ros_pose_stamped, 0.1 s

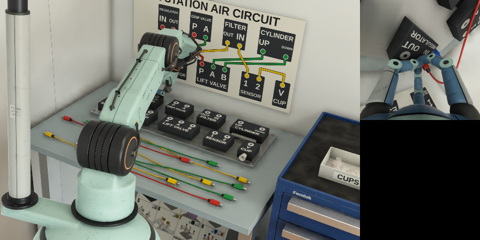R 674 151 55, 6 58 -81, 2 81 58, 0, tips 0 0 139, 10 4 143, -12 1 143. Base. Camera -994 -445 934, 84 24 -49, 30 -95 6
pose: {position: {x: 0.6736, y: 0.1513, z: 0.0555}, orientation: {x: 0.016, y: 0.952, z: 0.305, w: 0.026}}
gripper: {position: 0.0000}
thumb: {thumb_x: 0.0000, thumb_y: -0.0005, thumb_z: 0.1389}
index: {index_x: 0.0097, index_y: 0.0036, index_z: 0.1434}
middle: {middle_x: -0.0120, middle_y: 0.0009, middle_z: 0.1432}
base: {forward: 0.0000, left: 0.0000, turn_left: 0.000}

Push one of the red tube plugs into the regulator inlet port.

pose: {position: {x: 0.6736, y: 0.1513, z: 0.0499}, orientation: {x: 0.017, y: 0.953, z: 0.303, w: 0.023}}
gripper: {position: 0.0110}
thumb: {thumb_x: 0.0000, thumb_y: 0.0073, thumb_z: 0.1334}
index: {index_x: -0.0151, index_y: -0.0084, index_z: 0.1248}
middle: {middle_x: 0.0139, middle_y: -0.0078, middle_z: 0.1249}
base: {forward: -0.0001, left: 0.0000, turn_left: 0.000}
